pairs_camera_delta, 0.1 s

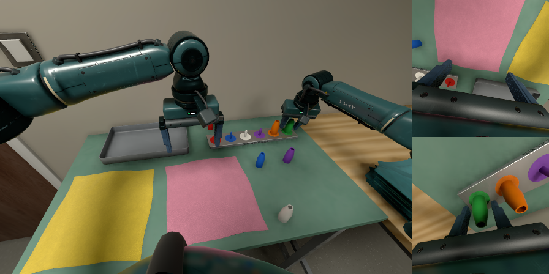R 334 -45 667, 2 55 83, -99 -9 8, 44. L -31 17 417, 0 75 66, -98 12 -13, 110. Base. Head -10 41. Camera 448, 0 -75 -66

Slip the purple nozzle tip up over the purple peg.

R: position x=+0 y=-4 z=-3 rotation rx=+0.0 ry=+0.1 rz=-0.1 grip=+1 | L: position x=+0 y=+0 z=+0
